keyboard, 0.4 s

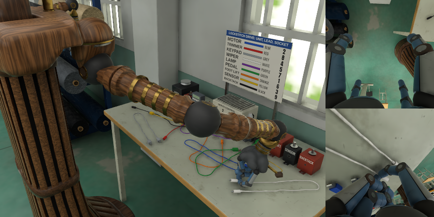R 312 827 922, -42 91 -1, -91 -42 -1, 0, tips 0 33 125, 9 -1 163, 0 -29 68, -9 -1 163. L -580 477 1859, 0 100 0, 99 0 -14, 195, tips 0 110 179, 110 0 179, 0 -110 179, -110 0 179. Base. Camera 1640, -1 45 89, 100 2 0

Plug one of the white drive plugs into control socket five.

R> r43 j7
